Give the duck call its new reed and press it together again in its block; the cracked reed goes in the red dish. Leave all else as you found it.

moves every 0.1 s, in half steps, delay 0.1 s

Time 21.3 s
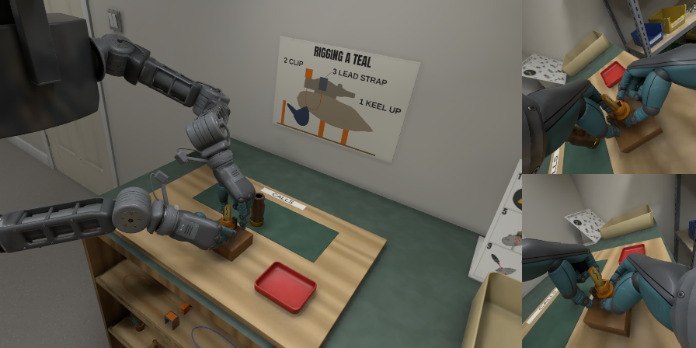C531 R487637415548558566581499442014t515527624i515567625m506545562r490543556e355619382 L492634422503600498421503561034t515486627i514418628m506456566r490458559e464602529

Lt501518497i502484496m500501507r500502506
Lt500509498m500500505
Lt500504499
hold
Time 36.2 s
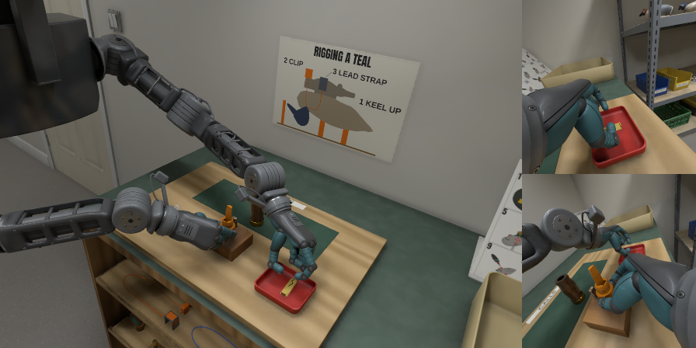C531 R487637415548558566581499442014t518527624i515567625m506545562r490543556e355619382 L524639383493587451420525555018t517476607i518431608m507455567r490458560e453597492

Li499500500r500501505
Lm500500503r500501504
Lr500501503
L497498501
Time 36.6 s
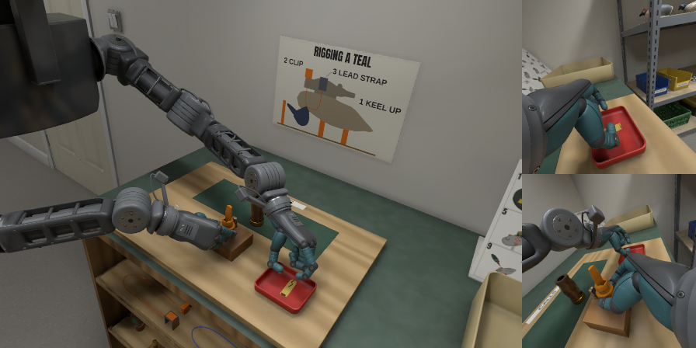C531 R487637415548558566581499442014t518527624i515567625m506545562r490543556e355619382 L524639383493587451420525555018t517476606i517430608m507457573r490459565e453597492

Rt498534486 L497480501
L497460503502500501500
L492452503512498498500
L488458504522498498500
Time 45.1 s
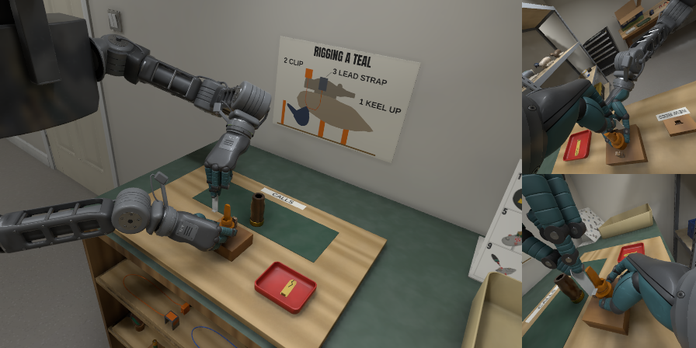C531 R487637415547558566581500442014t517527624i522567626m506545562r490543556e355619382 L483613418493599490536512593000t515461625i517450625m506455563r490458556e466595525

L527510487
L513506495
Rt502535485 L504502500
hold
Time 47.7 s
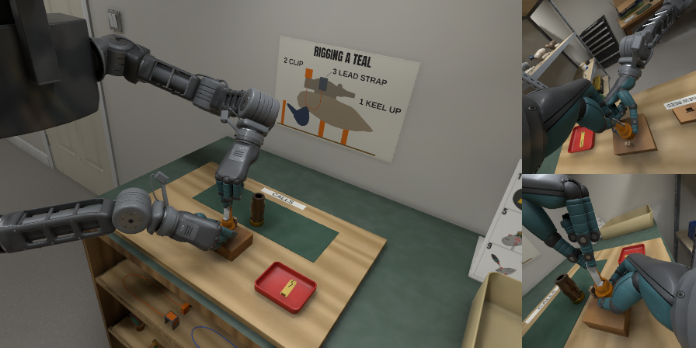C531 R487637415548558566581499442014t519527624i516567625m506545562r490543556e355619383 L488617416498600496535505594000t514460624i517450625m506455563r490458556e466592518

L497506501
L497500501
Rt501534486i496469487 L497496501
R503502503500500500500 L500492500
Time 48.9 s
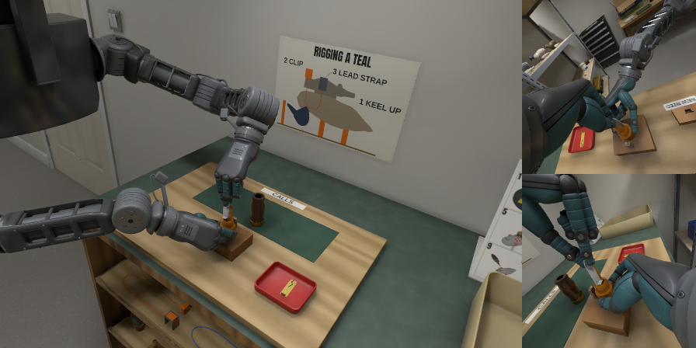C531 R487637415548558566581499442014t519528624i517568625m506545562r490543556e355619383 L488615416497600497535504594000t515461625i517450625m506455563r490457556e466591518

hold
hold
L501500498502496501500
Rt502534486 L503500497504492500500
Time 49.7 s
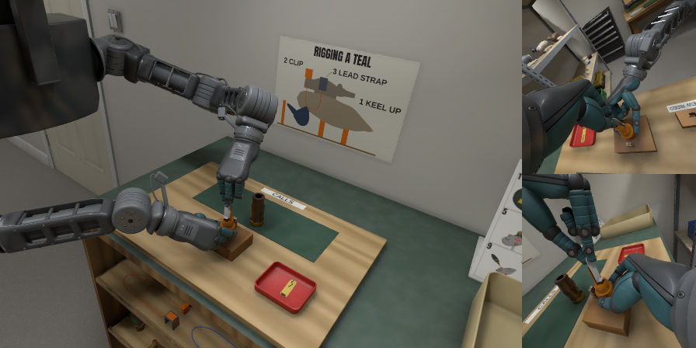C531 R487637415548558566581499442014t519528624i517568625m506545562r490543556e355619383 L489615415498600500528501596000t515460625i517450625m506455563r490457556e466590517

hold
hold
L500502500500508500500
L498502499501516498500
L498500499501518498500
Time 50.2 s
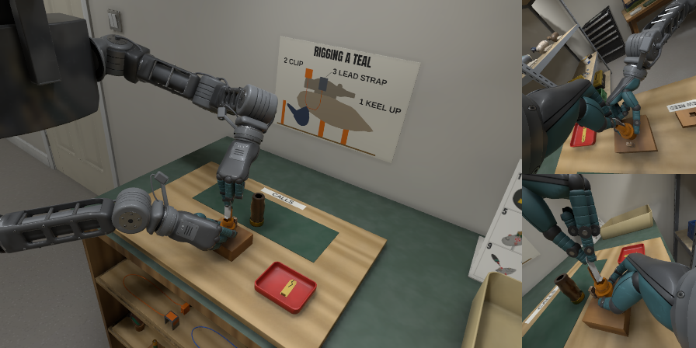C531 R487637415548558566581499442014t519528624i517568625m506545562r490543556e355619383 L489615415498600500530501595000t515460625i517450625m506455563r490457556e466590516

Rt501534486 L498502499501518498500
L500502500501518498500
L499502502501516498500
L498500499501510498500
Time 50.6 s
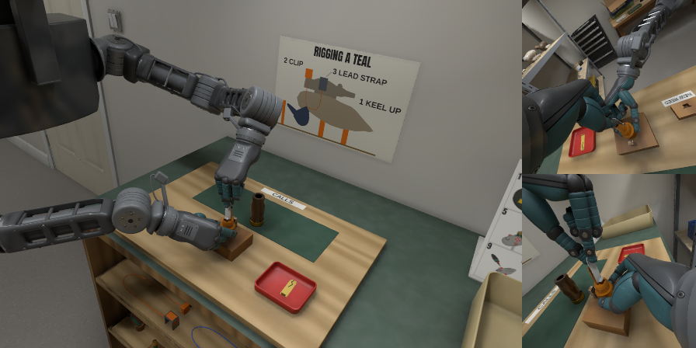C531 R487637415548558566581499442014t519528624i517568625m506545562r490543556e355619383 L489616415500600501543500590000t515460625i517450625m506455563r490457556e465589513

hold
hold
hold
hold
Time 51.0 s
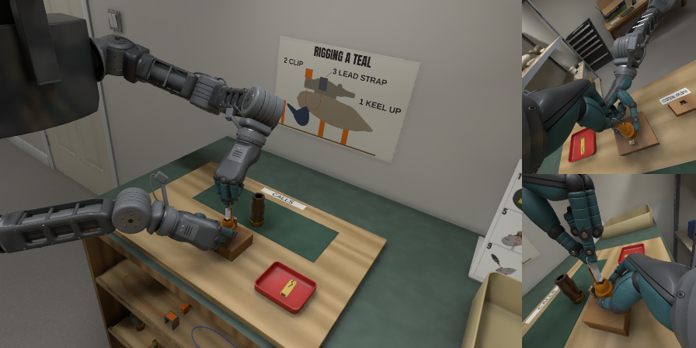C531 R487637415548558566581499442014t519528624i517568625m506545562r490543556e355619383 L489615414501600501547499588000t515460625i517450625m506455563r490457556e465588512

L500502504500498500500
L502502505
L503504503498498499500
L500504500
L499506502
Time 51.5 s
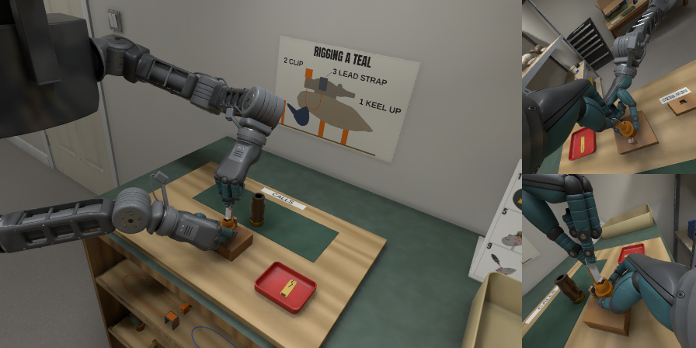C531 R487637415548558566581499442014t519528624i517568625m506545562r490543556e355619383 L489616415501600500546499589000t515460625i517450625m506455563r490457556e465589513

L499506502
L499506502
L498506499
Rt500533486i503469487 L498510499
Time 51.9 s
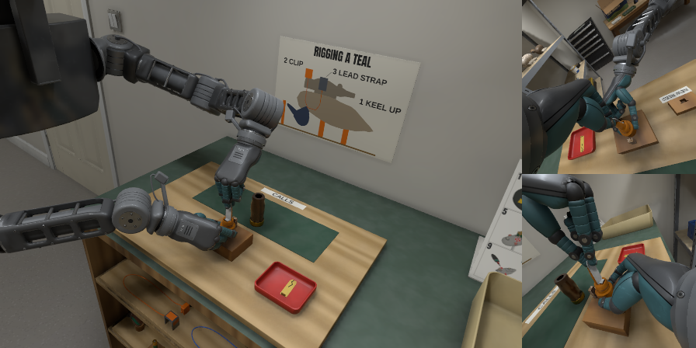C531 R487637415548558566581499442014t518528624i517568625m506545562r490543556e355619383 L489617415501600500546500589000t515460625i517450625m506455563r490457556e465590513

L497512501
L499516502
L499520502502500501500
hold
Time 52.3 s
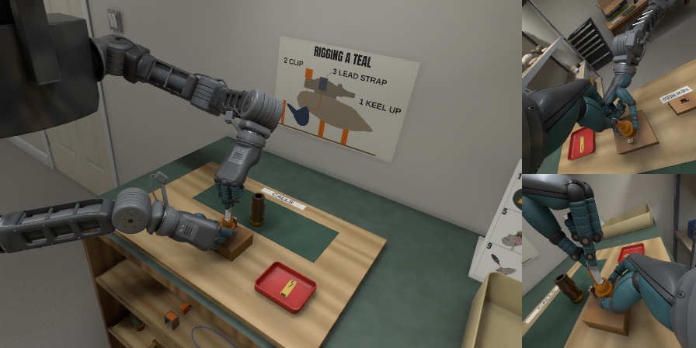C531 R487637415548558566581499442014t518528624i518568625m506545562r490543556e355619383 L489617415501600500546500589000t515460625i517450625m506455563r490457556e465590513

hold
L497512501
L497504501
L497498501
L499494502
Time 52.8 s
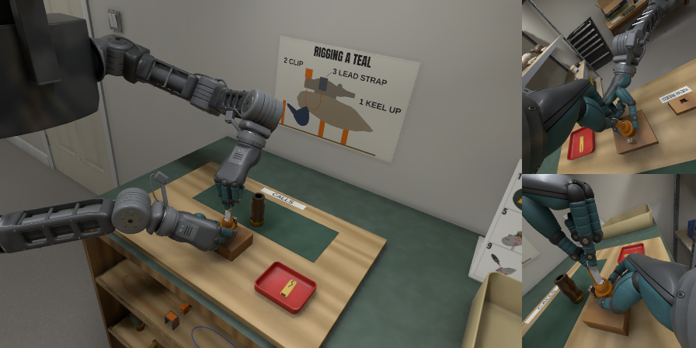C531 R487637415548558566581499442014t518528624i519568625m506545562r490543556e355619383 L489617415501600500546499589000t515460625i517449625m506455563r490457556e465590513

L500494500
hold
hold
Lt502494498i501504499
Lt499500500i500499500
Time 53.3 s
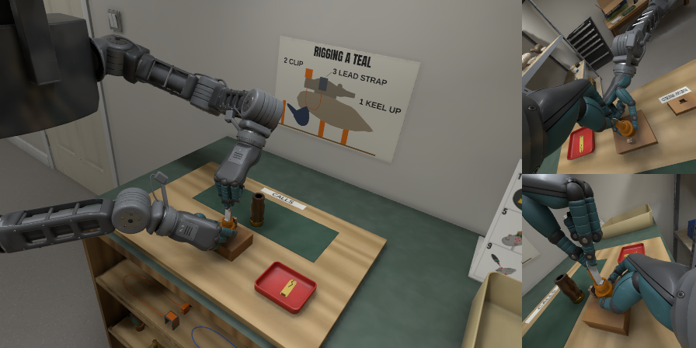C531 R487637415548558566581499442014t518528624i519568625m506545562r490543556e355619383 L489617415501600501546499589000t515460625i517449625m506455563r490457556e465590513

Lt500502500i500498500
Lt500504500i499496500
Rt502533486 Lt501509499i498484501m500501503r500501502
Lt501515499i497476500m500500506r500501505
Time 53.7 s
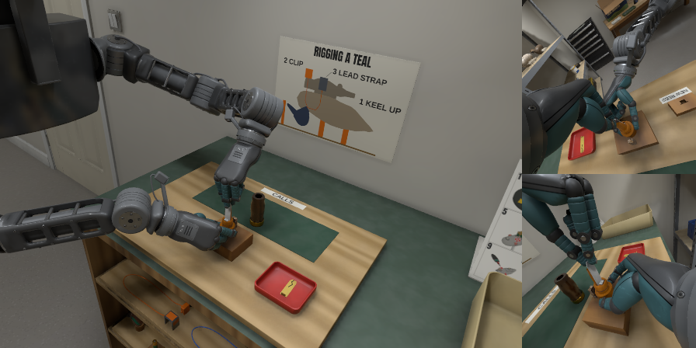C531 R487637415548558566581499442014t517528624i519568625m506545562r490543556e355619383 L489616415501600500546499589000t514464625i517449625m506455563r490457556e465589513

Lt500510499i498484498m500500506r500501505
Lt500504500i500495499m500500503r500501505
Lt500499500m500500502r500501505
Lm500500502r500501504
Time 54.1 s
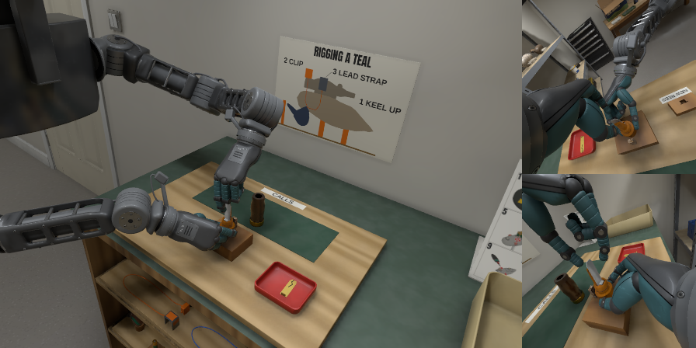C531 R487637415548558566581499442014t517528624i519568625m506545562r490543556e355619383 L489616415501600500546499589017t515475624i515431625m506456569r490458562e465589513

L499494502500490500500r500501503
L497478503500472500500m500500502
L497474503500456500500m500500502e510496539
Rt504533486 L496486505500442500500m500500502e511496546
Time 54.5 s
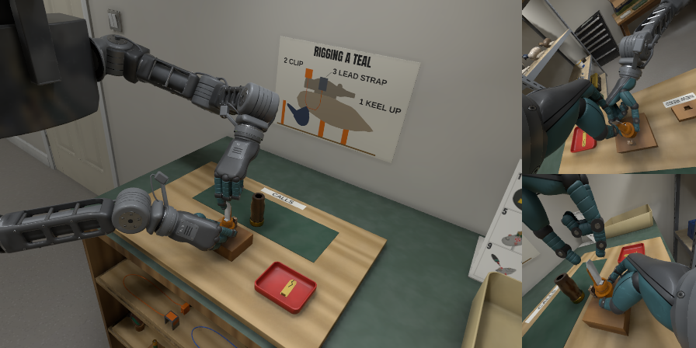C531 R487637415548558566581499442014t517528624i519568625m506545562r490543556e355619383 L489613415501600500533499594015t515474624i515432626m506456571r490459566e466590515

L493496506500436500500m500500502e507504546
L491498505500434500500m500500502
L493498506500434500500
L493500508500434500500
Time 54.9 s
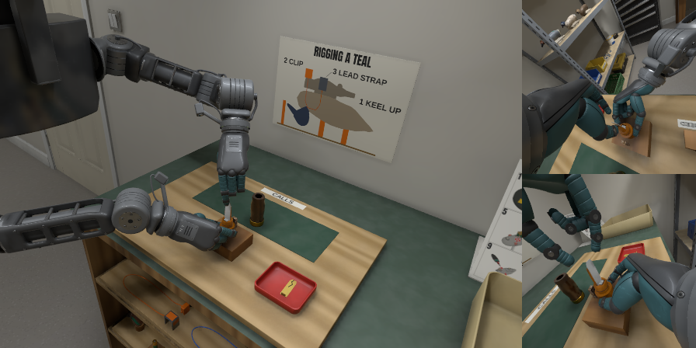C531 R487637415548558566581499442014t518528624i519568625m506545562r490543556e355619383 L488612416501600501486500599015t515474624i515432626m506456573r490460566e468590524

L493502506500434500500
L492502503500434500500
L491502505500436500500
L487504510500438500500
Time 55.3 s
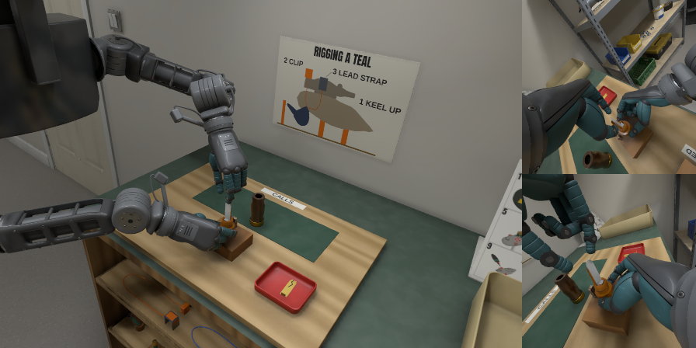C531 R487637415548558566581499442014t518528624i519568625m506545562r490543556e355619383 L486612418500600500441500581015t515474624i515432625m506456574r490460566e468590525

L487506510500452500500
hold
L499502502500494500500
L500500500
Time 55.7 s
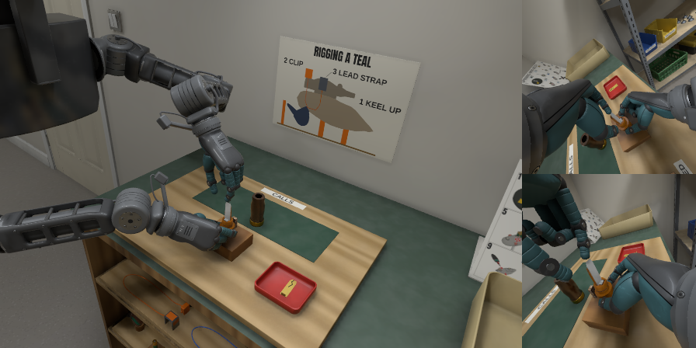C531 R487637415548558566581499442014t518528624i519568625m506545562r490543556e355619383 L484613419500600500422500562015t515474624i515432625m506456574r490460566e467591523

hold
hold
L501500503
L500504504
L500510504
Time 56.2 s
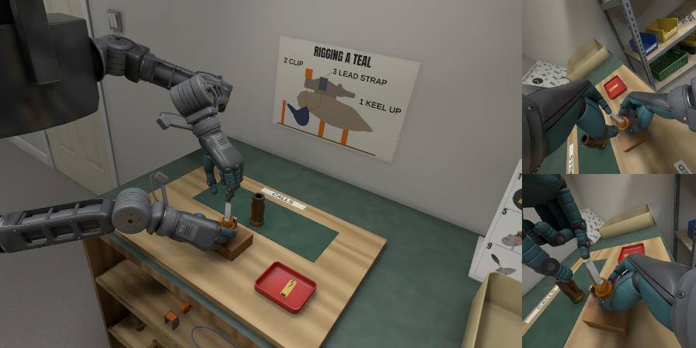C531 R487637415548558566581499442014t518528624i519568625m506545562r490543556e355619383 L484613419500600500421500562015t515474624i515432625m506456574r490460566e467591523

L499512502
L497514501
L497518501
L497524503
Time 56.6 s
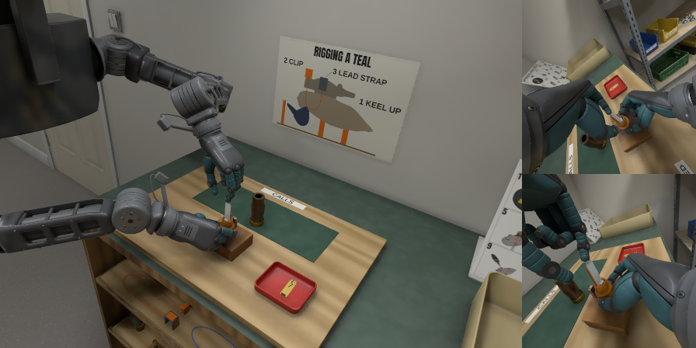C531 R487637415548558566581499442014t518528624i519567625m506545562r490543556e355619383 L485614419501600499421501562014t515474624i515434625m506456574r490460566e467591523

L497526503i499498501
L496526505i499497501
L496526505503500503500
Rt505534486 L496528505i500496501
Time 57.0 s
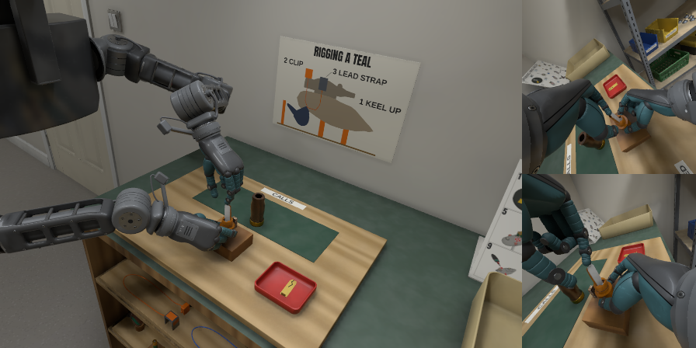C531 R487637415548558566581499442014t518527624i519567625m506545562r490543556e355619383 L484616419501600499422502562014t515474624i515435625m507456574r490460566e467592524

L497526503
hold
Li499495501
hold
Li499494502
hold
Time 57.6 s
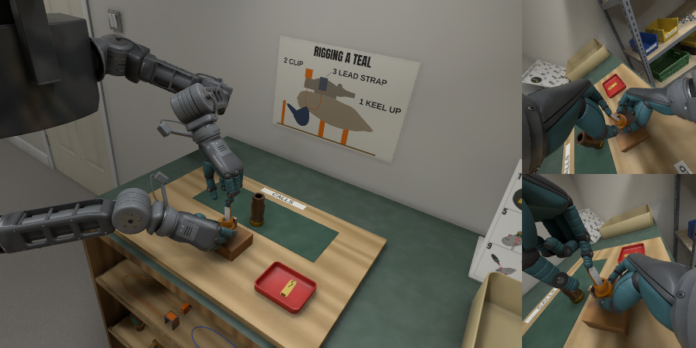C531 R487637415548558566581499442014t519527624i519567625m506545562r490543556e355619383 L484617419501600498421502562014t515474624i515435625m507456574r490460566e467593524

hold
L501506507t500509500i500483501e503492503
L511492511503498503500i500481500
L534498516503492503500t500507500i500481500
L547512517502490501500i500498499
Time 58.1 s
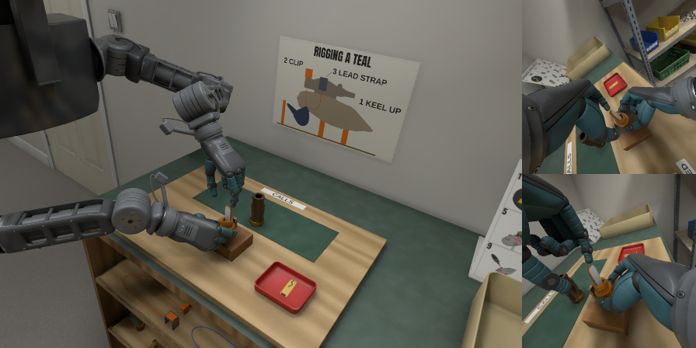C531 R487637415548558566581499442014t519528624i519567625m506545562r490543556e355619383 L486616421500600499421501561029t515481624i515419626m506456574r490460566e467592525

L533534514i500506500
L511548505500498500500i500508500
L502548501
L500536500
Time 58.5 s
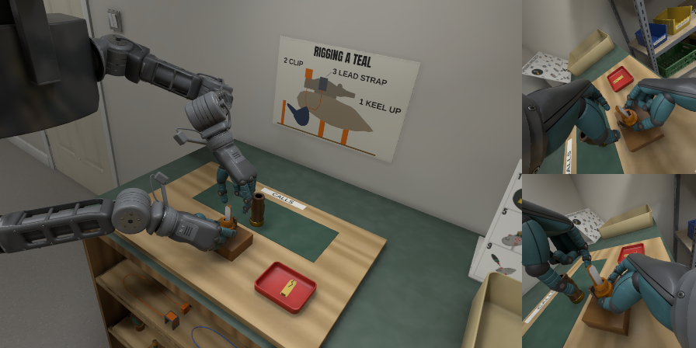C531 R487637415548558566581499442014t519528624i519567625m506545562r490543556e355619382 L492624423500600500418500558028t515483624i515423626m506456574r490460566e467594527

L499520502
hold
hold
L503510497500504500500t500496500i500506500
L506520496500508500500
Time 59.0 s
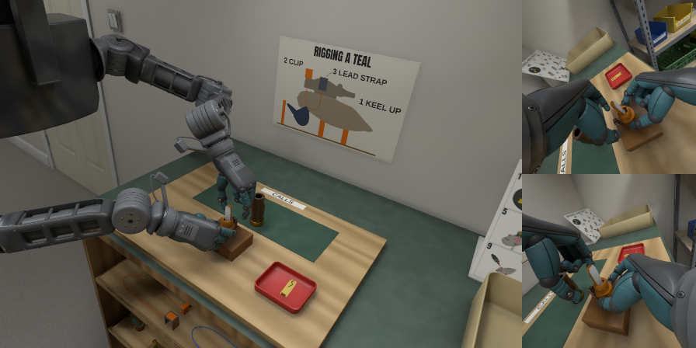C531 R487637415548558566581499442014t519527624i519567625m506545562r490543556e355619383 L492627423500600500418500558028t515483624i515423626m506456574r490460566e466596527

L503524497t500496500i500506500
L500520500t500496500i500506500
L498516499t500496500i500506500
L500512500t500496500i500506500
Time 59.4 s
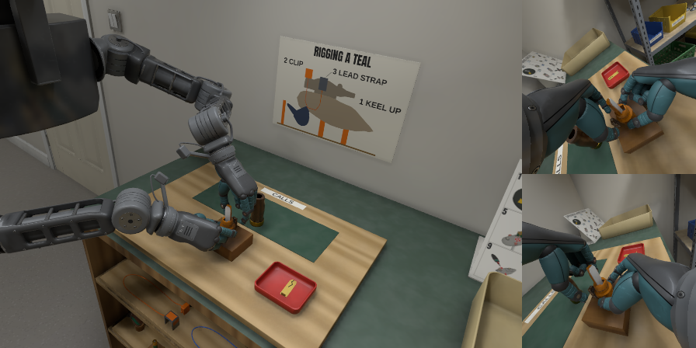C531 R487637415548558566581499442014t519527624i519567625m506545562r490543556e355619383 L493631422500600500420500561020t515478624i515430626m506456574r490460566e466597528

Lt500496500i500506500
L499502502t500496500i501506500
Lt500495500i501506500
Lt500495500i501506500
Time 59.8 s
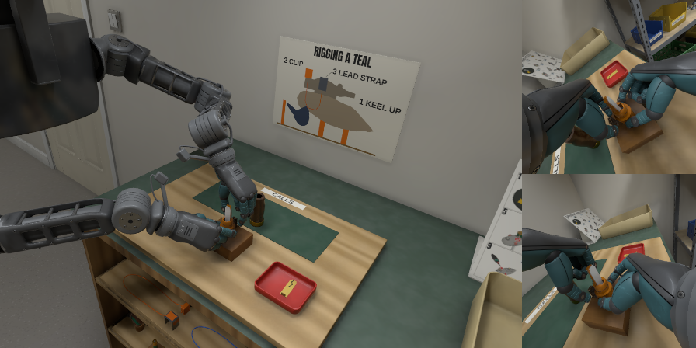C531 R487637415548558566581499442014t519527624i519567625m506545562r490543556e355619383 L493633422500600500420500560012t515474624i515438626m506456574r490460566e465598528

Lt500495500i501506500
Lt500495500i501506500
Lt500495500i501506499
Lt500497499i500504498
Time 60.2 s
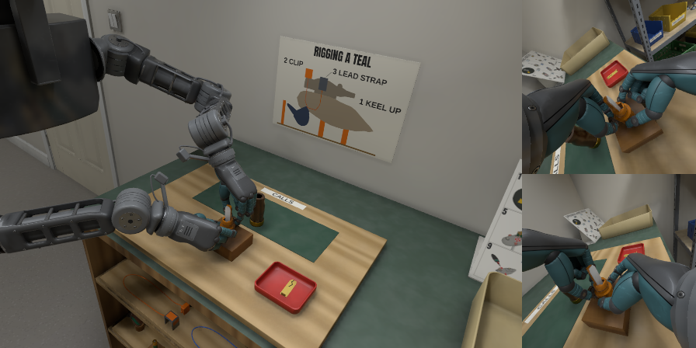C531 R487637415548558566581499442014t519527624i519567625m506545562r490543556e355619383 L493633422500600500420500560003t515468625i517444626m506456574r490460566e465598528

Lt500493498i500508497m500500499r500500499
Lt501489496i501511496m500500497r500500497
hold
Lt501489497i502511496m500500497r500500497
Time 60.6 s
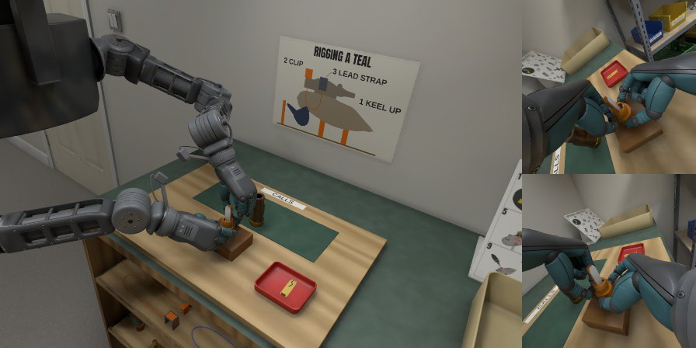C531 R487637415548558566581499442014t519527624i519567625m506545562r490543556e355619383 L493633422500600500420500560002t515467624i516445626m506456573r490459565e465598528

L500498500m500500497r500500497
L500482500m500500497
L501462503i502511496m500500497r500500497e507480499
L501440503e510470497
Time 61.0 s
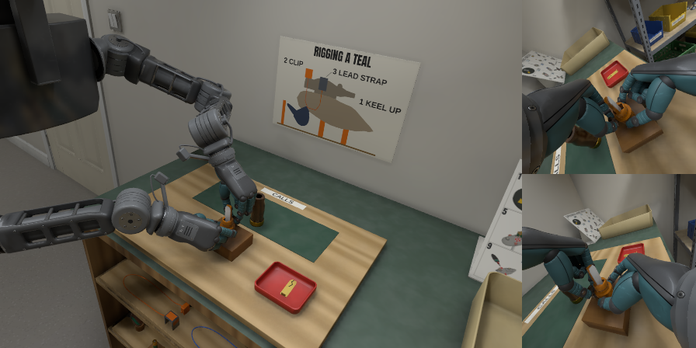C531 R487637415548558566581499442014t519528624i519567625m506545562r490543556e355619383 L493632422500600500420500560002t515467624i516446626m507456569r490459561e466597528

L501424503m500500497r500499497e509468493
L496418494503502499500e509464484
L490424483505504498500
L477458462509508495500m500499497r500499499
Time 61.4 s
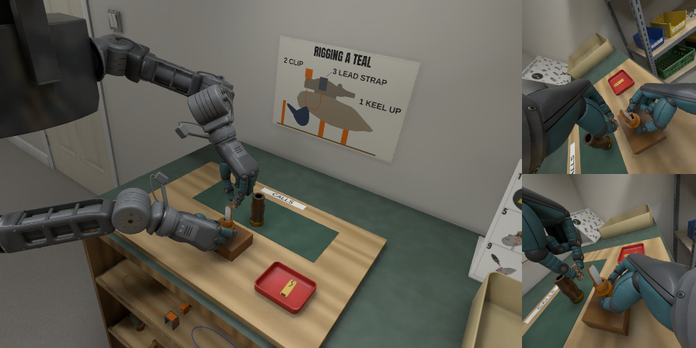C531 R487637415548558566581499442014t519527624i519567625m506545562r490543556e355619383 L493616422500600501421500561002t515467624i517446626m507456566r490459557e468591526

L469496448509510493500
L476528464509506495500
L492542488503502497500
L500544500
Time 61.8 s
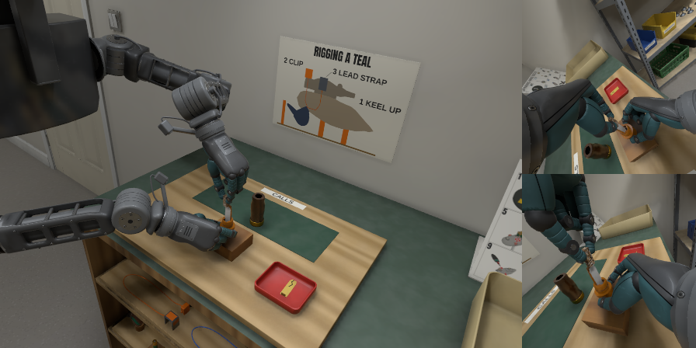C531 R487637414548558566581499442014t519527624i519567625m506545562r490543556e355619383 L488613414504600507424499565002t515467624i517446626m507455563r490458557e467588516

L501534503
L501518503
L499506502
hold
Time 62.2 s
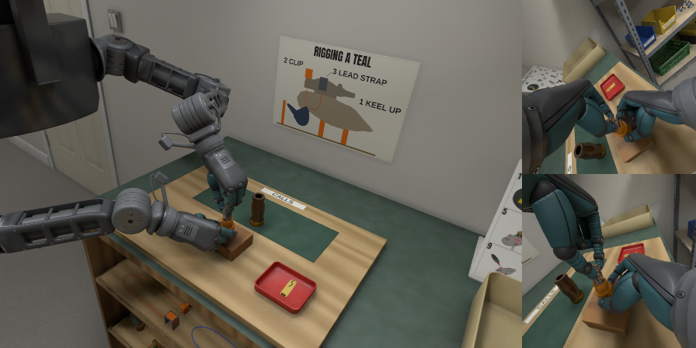C531 R487637415548558566581499442014t519528624i519567625m506545562r490543556e355619383 L488620414505600507424499565002t515467624i517446626m507455563r490458557e466591517

hold
L502502501
L503504503500502500500
hold
L499504502
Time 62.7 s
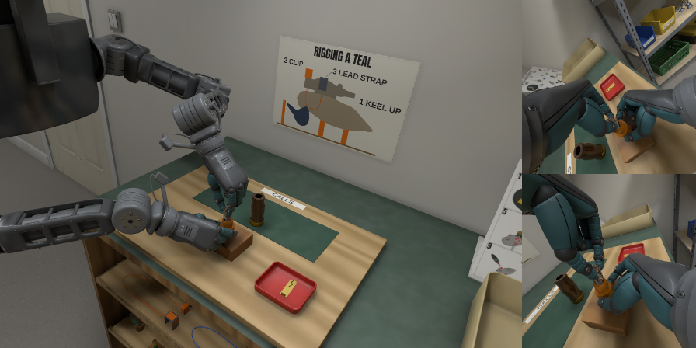C531 R487637415548558566581499442014t519527624i519567625m506545562r490543556e355619383 L488621414505600507425499566002t515467624i517446626m507455563r490458557e466591517

L500506500503500499500
L500508500
L499508502497500501500
L501510503494500504500
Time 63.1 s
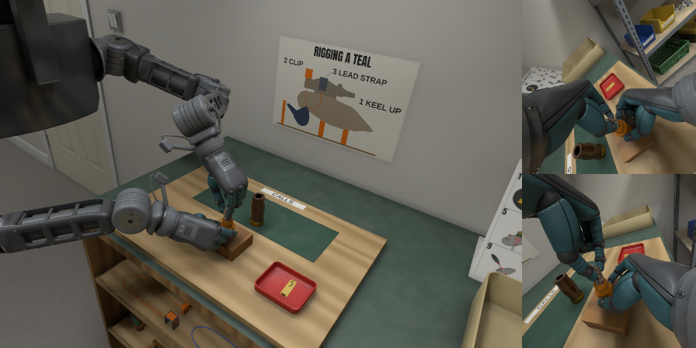C531 R487637415548558566581499442014t520527624i519567625m506545562r490543556e355619383 L488622414505600507425499566002t515467624i517446626m507455563r490458557e466591517

L501510503493500508500
L501510503491500507500
L501506503494500504500
hold
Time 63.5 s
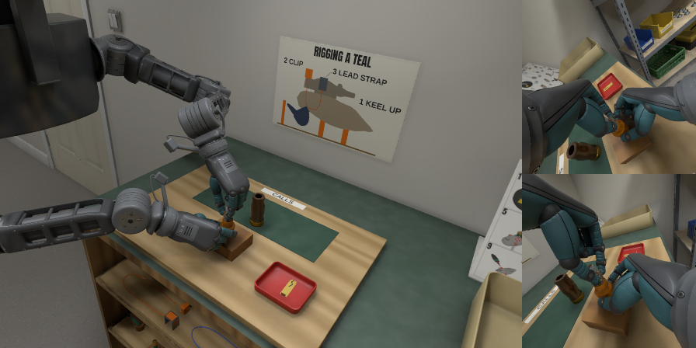C531 R487637415548558566581499442014t520527624i519567625m506545562r490543556e355619383 L488624415501600502425500566002t515467624i517446626m507455563r490458557e466594520

hold
hold
Lt501492498i501508498r500499499
Lt500497499i500503499r500500499
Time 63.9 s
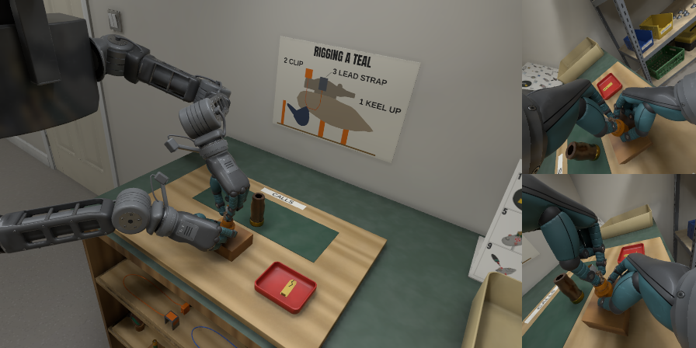C531 R487637415548558566581499442014t520527624i519567625m506545562r490543556e355619383 L488624414501600501425499566002t515467624i517446626m507455563r490458557e466594520

Lt500501500i500499500r500501500
Lt500503500i500497499r500501501
Lt500505500i500495500r500500501
Lt500510500i499487499m500501505r500501504
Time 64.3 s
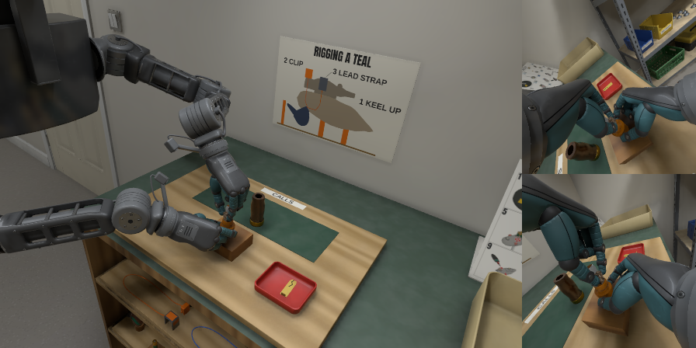C531 R487637415548558566581499442014t520527624i519567625m506545562r490543556e355619383 L488624414501600501425500566006t515470624i516443626m507455563r490458556e466594520

Lt500506500i499489500m500501504r500501505
Lt500501500i499493500m500501508r500502506
Li499499500m500500504r500501506
L498494499m500499504
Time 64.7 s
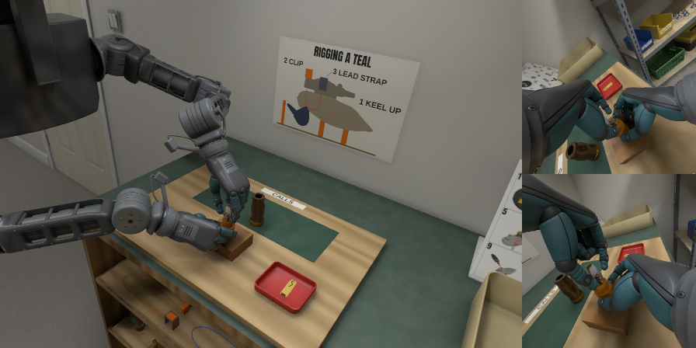C531 R487637415548558566581499442014t520527624i519567625m506545562r490543556e355619383 L488624414501600501425500566016t515476624i515432626m507457569r490460562e466594520

L498488499m500500502
L496484500m500500502
L493484506m499500502
L487488512m499500502e504492510
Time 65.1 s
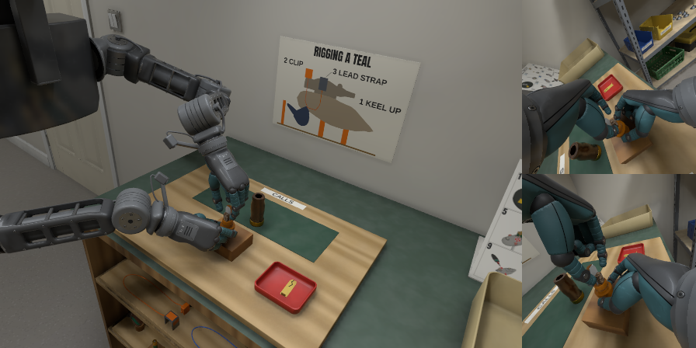C531 R487637415548558566581499442014t520527624i519567625m506545562r490543556e355619383 L488621414501600501425500566015t515474624i515432625m507456572r490460566e466593520

L482496517e504496517
L483500515e503500514
L487502510m500500501
L493502506
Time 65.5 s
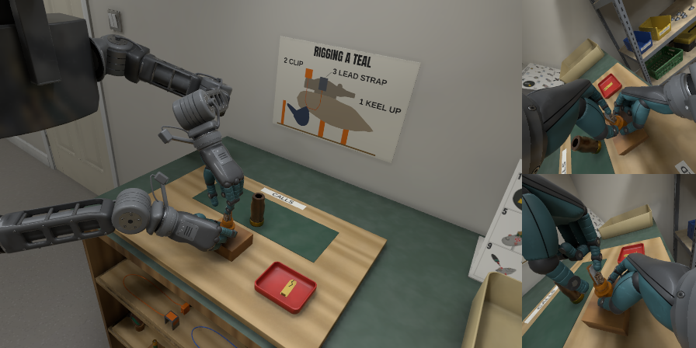C531 R487637415548558566581499442014t520527624i519567625m506545562r490543556e355619383 L484620417501600501425500566015t515474624i515432625m506457573r490460566e467592522

hold
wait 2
L497502501
L497502503
L497508503
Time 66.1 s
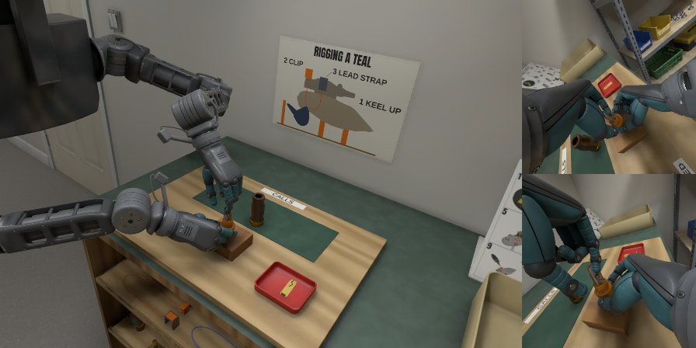C531 R487637415548558566581499442014t520527624i519567625m506545562r490543556e355620383 L484620418501600501425500566015t515474624i515432625m506457574r490460566e467593523

L498512504
L498514504
L498520504
Rt502533487 L498524506
